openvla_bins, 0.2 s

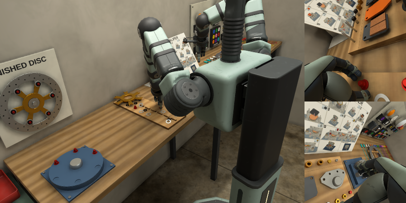R 269 -249 1313, 7 87 48, 23 -49 84, 81, tips 13 -10 103, 18 89 104, 3 90 105, -11 90 102. L 44 20 1253, 8 88 48, 3 48 -88, 30, tips 13 -18 105, 20 -60 105, 5 -60 105, -8 -34 55. Base. Camera 1511, -8 -87 -49

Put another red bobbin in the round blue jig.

128 128 128 128 128 128 255 128 128 128 128 128 128 128 128 128 128 128 128 128 128 128 128 128 128 71 128 124 128 128 132 128 128 132 128 128 128 128 128 128 128
